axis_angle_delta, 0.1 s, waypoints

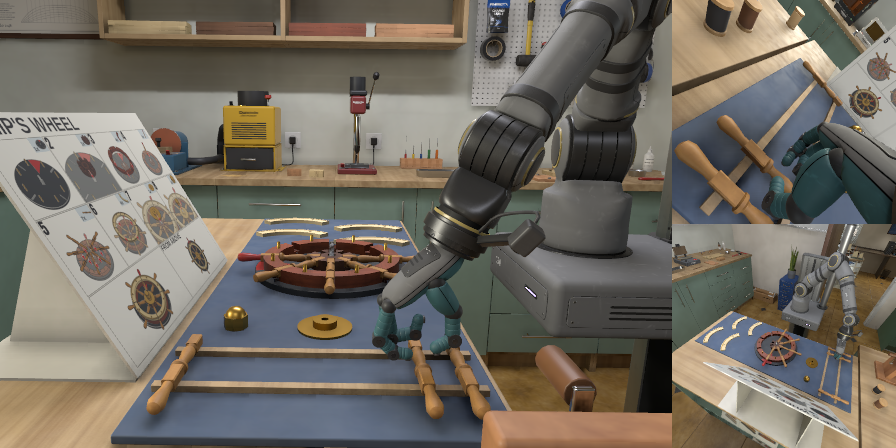R 367 339 30, -20 0 -98, 98 1 -20, 8, tips 15 25 90, 15 54 92, 6 37 62. Base. Camera 450 808 268, 1 -98 -21, -100 -2 1

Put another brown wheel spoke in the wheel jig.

position: 0.0 0.0 -1.4; rotation: 0.28 -0.05 0.96 0.7; gripper: 0.9; thumb: 0.0 -0.1 0.0; index: 0.0 -0.1 0.0; middle: 0.0 0.0 0.0
base: 0.0 -0.1 0.0
